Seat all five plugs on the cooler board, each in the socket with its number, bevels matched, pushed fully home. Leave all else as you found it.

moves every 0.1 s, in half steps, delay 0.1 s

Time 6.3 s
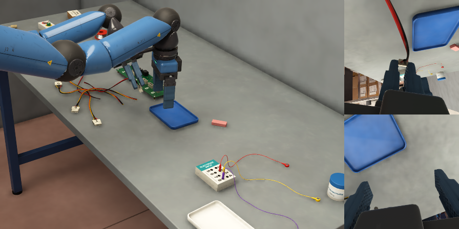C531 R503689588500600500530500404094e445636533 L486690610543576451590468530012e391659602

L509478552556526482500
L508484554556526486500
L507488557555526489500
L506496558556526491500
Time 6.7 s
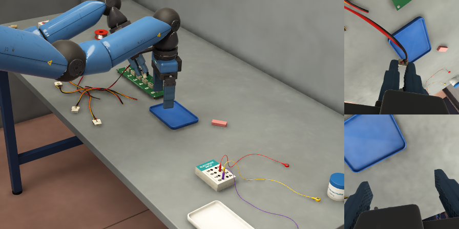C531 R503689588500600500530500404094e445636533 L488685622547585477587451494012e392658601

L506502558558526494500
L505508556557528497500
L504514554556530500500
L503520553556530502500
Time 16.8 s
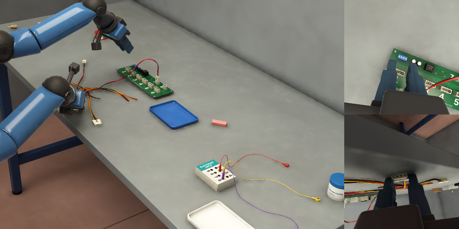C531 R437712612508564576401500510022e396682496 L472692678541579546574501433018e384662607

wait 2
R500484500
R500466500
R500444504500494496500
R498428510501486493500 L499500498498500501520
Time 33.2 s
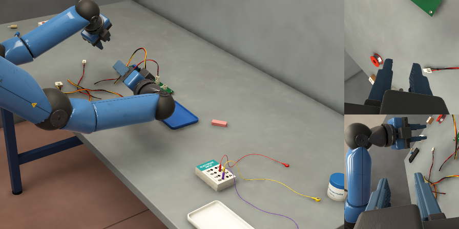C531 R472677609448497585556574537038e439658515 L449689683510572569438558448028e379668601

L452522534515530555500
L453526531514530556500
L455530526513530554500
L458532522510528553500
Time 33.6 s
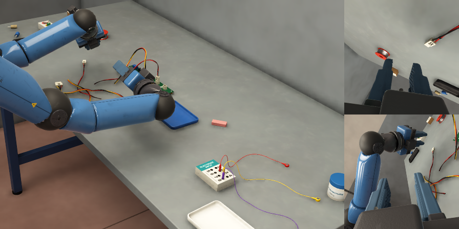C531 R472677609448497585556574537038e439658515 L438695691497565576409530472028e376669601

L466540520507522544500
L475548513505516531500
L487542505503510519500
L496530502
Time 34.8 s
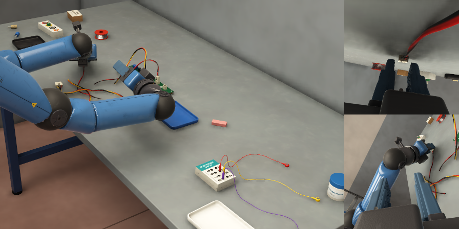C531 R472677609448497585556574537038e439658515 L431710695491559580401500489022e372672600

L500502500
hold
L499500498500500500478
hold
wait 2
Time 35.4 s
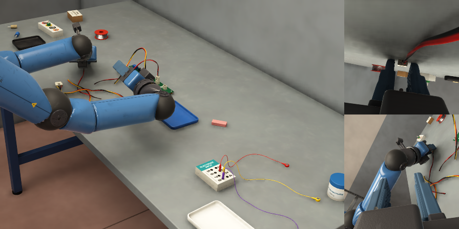C531 R472677609448497585556574537038e439658515 L431711694491559581401500489015e372672600

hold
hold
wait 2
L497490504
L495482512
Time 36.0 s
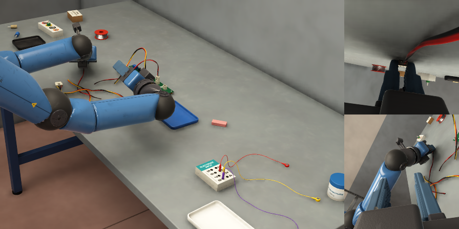C531 R472677609448497585556574537038e439658515 L431711694491559581401500489012e372672600

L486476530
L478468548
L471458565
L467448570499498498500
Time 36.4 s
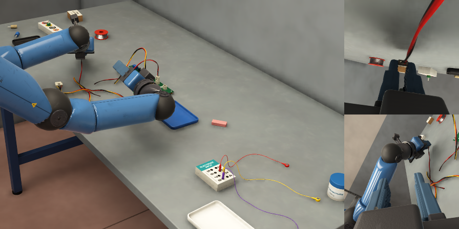C531 R472677609448497585556574537038e439658515 L427705703491559581401500489013e371671603

L476436549495494491500
L492432523493490483500
L510444493487482471500
L524460472481476460500
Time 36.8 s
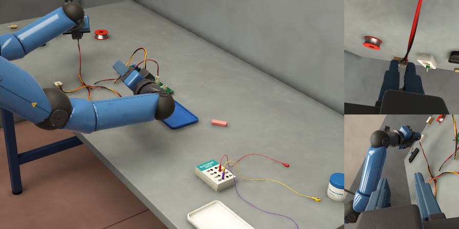C531 R472677610448497585556574537038e439658515 L424692711493563577402510483012e372668609

L534470457477472456500
L538476448471472454500
L544480441469472453500
L547480435467472454500
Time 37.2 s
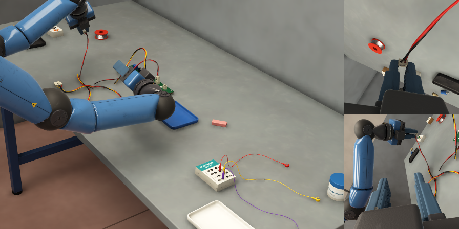C531 R472677609448497585556574537038e439658515 L431685701503578563416536459012e375665611

L547480426462472457500
L548482419459474461500
L547482414456474464500
L546482408453474466500
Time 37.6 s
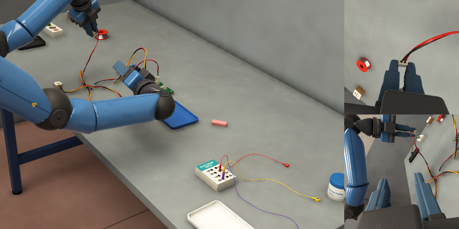C531 R472677609448497585556574537038e439658515 L442681684518589541441543432012e378663612

L544484402450474470500
L540488400449474475500
L541496402447474481500
R500500500498502501487 L542502408444476484500
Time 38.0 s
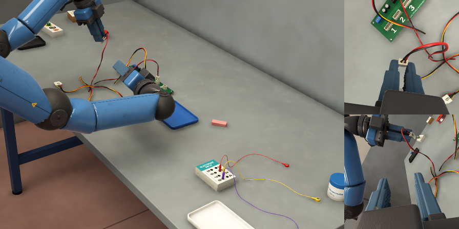C531 R472677609448497585556574537038e439658515 L451678663533594512465523409012e380663611

R502500504497506506500 L543506414443476487500
R501502506493510513500 L544506420442474492500
R504500507490518523500 L541502424441474495500
R505498504487526536500 L535498425441476499500
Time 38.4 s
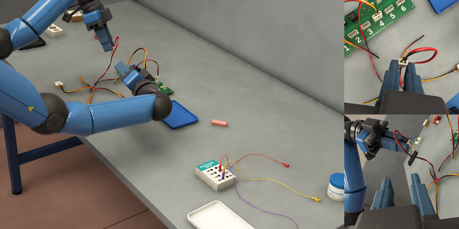C531 R472677610454497589552580530024e437660514 L461679644541589479484484403012e381662611

R502494499489530544500 L532492427441476504500
R501486493492532549500 L529486431440476507500
R501482486497530551500 L524480433442478510500
R500482478502528551500 L519476438442480515500
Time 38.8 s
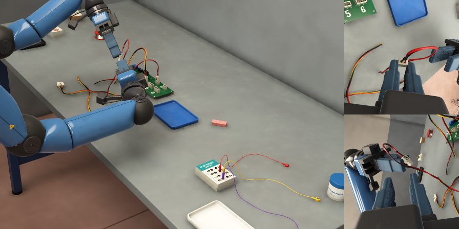C531 R473675610477492597526595514025e425671506 L468676629544574450502443418012e383660611

R499482471506528554500 L517472442441482517500
R498480465508526554500 L515470447442486519500
R498482465511522551500 L512466453445488520500
R498482470513520547500 L508466460451490519500
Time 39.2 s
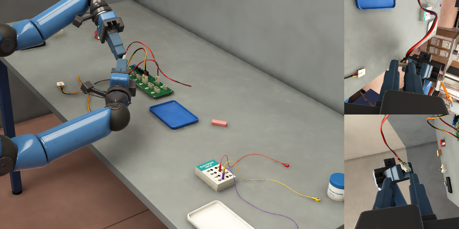C531 R473671603502484599489598516025e410679497 L471670616543553427521415451012e385659611

R501484488512514536500 L506474472463492515500
R503486510508508523500 L503484485476496510500
R505488522504504512500 L501492493489498506500
R504494525502502504500 L501498497496500502500
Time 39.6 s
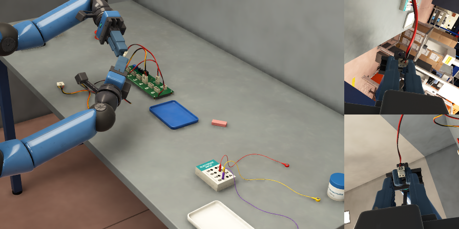C531 R473668602516479597468591525025e404681492 L472665611542538418533409474012e386658611

R501496515 L500500500
hold
hold
R499500498
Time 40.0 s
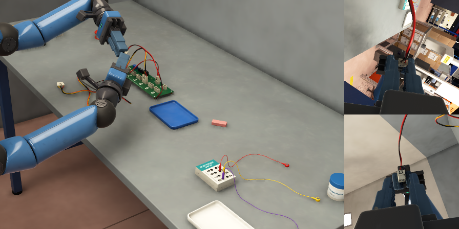C531 R474667605516479596467591526025e405681494 L473665611542538417533409475012e386658611

hold
hold
R502498508496504502500
R502496517496508502500
R501492520496510502500
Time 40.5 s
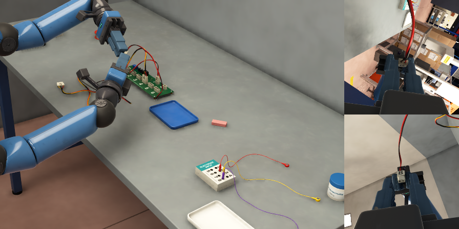C531 R474667605518480596467591525025e405681494 L473665611542538417533409475012e386658611

R502494517496510502500
R501496511
hold
hold
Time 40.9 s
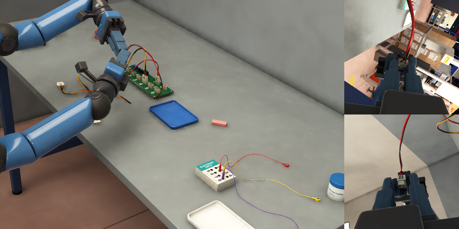C531 R474666609524482595468591525025e404680496 L472665611542538417533409475012e386658611

R499500498500500500475
hold
R500498500
hold
hold
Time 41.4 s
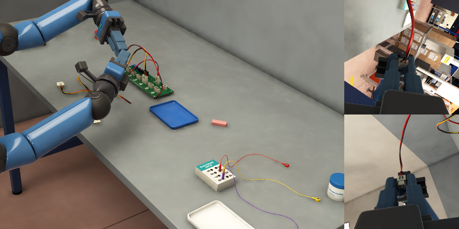C531 R474666609524482595468591525011e404680496 L472665611542538417533409475012e386658611

hold
hold
hold
L500500500500500500516
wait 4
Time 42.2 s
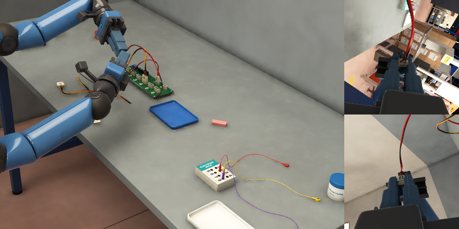C531 R474666609524482595468591525010e404680496 L473665611542538417533409475013e386658611

hold
hold
hold
R500500500495504478500 L499498503
R500500500484512439500 L502496508
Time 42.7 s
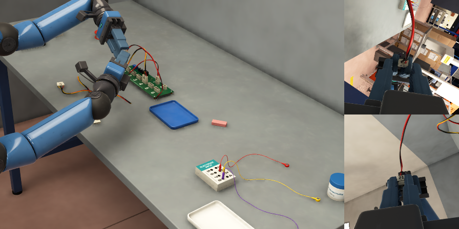C531 R474666609524482595470592525010e404680496 L473665611542538417533409475028e386658611

R500500500479518412500 L503496510
R499500498477518404500 L501498506
R499500498477518404500
R500498500477518404500
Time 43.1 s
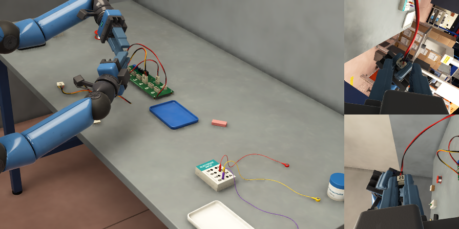C531 R474666609524482595536593509010e404680496 L473664612542538417533409475028e386657613

R500498500476518402500
R500498500476518402500
R500500500476520402500
R500500500477520404500
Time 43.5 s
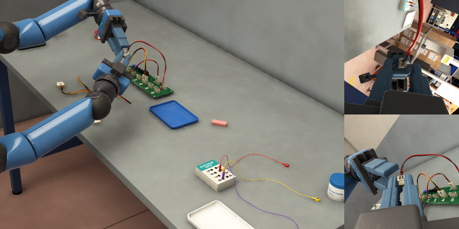C531 R474666609524482595589543486010e404680496 L473664612542538417533409475028e386657613

R497500499477518404500
R497500499476518402500
R500498500476518402500
R500498500477518404500
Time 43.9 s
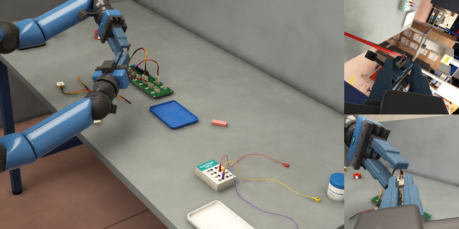C531 R474666609524482595590467471010e404680496 L473664612542538417533409475028e386657613

R500500500477520404500
R500500500476520402500
R500498500481514424500
R500498500491506466500
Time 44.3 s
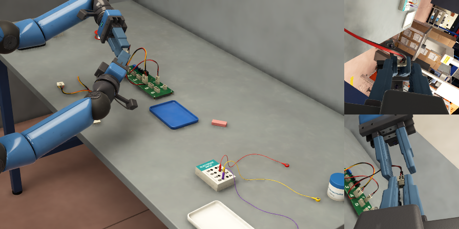C531 R474666609524482595540412473010e404680496 L473665612542538417533409475028e386657612

R499500498498502492500
hold
hold
L508504498497506504494
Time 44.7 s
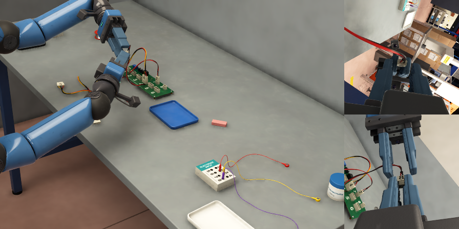C531 R474666609524482595532409475010e404680496 L473665612542538417533409475028e386657613

L513506495497510506472
L510502497498508505500
L502500499499502503500
hold
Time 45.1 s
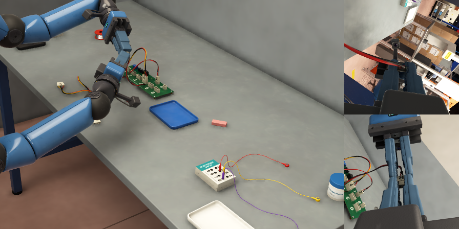C531 R474666609524482595533409475010e404680496 L475665612536538415535410475012e390652614

hold
L500498500
hold
hold
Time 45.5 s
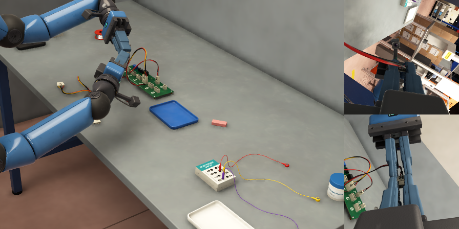C531 R474666609524482595532409475010e404680496 L475665612536538415535410475012e390652614

hold
R500500500500500500518
hold
hold
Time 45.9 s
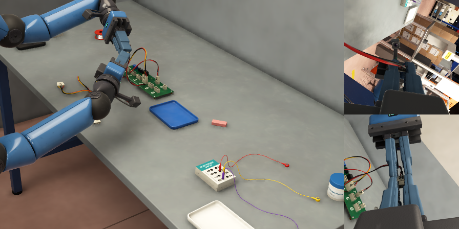C531 R474666609524482595533409475010e404680496 L475665612536538415535410475012e390652614

hold
R499498498
R497500490 L503500505503500501500
R493504479 L507502512508498503500
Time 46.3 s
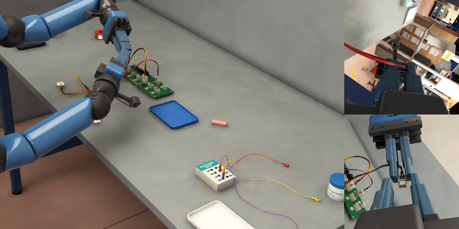C531 R474666609524482595533409475028e404680496 L475665612536538415535410475012e390652614

R490506464 L515510515519496506500
R488506456 L524520517532492510500
R491504462 L534528518547486512500
R493504474 L541536522556482511500
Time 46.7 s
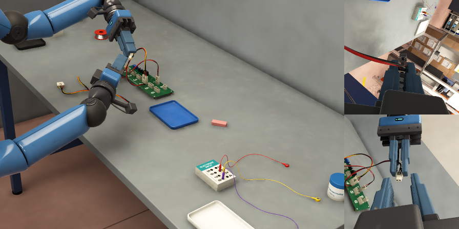C531 R472668601524482595533409475028e400682491 L479669616537555425542418461012e393650614

R495502487 L543542530558478508500
L541544539559476505500
L537544548560478502500
L534542552561480500500
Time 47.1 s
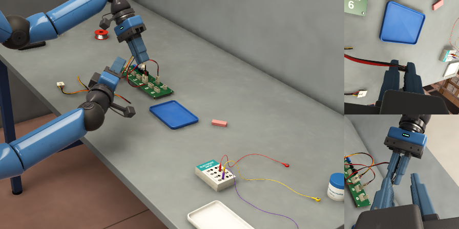C531 R471668598524482595533409475028e398683488 L489678623543582463554444437012e396651608

L529542555562482497500
L524540555563488494500
L523540551563494494500
L521538548559498496500
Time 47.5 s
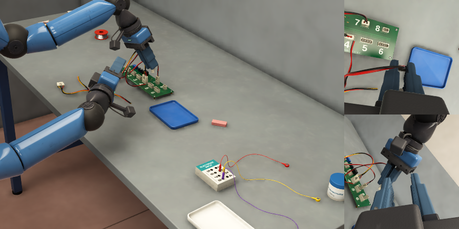C531 R471668598524482595533409475028e398683488 L495687635547588508560475424012e397654600

L527542542548502497500
L533546537533504498500
L531548529518504500500
L526546520
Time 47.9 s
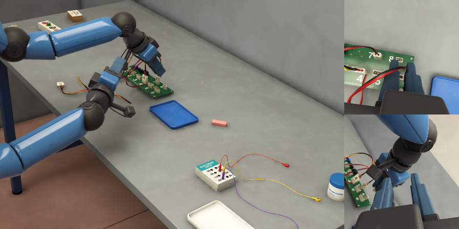C531 R471668598524482595533409475028e398683488 L502697644548581534559499419012e398655596

L515534510
L505520504
L498510501
hold
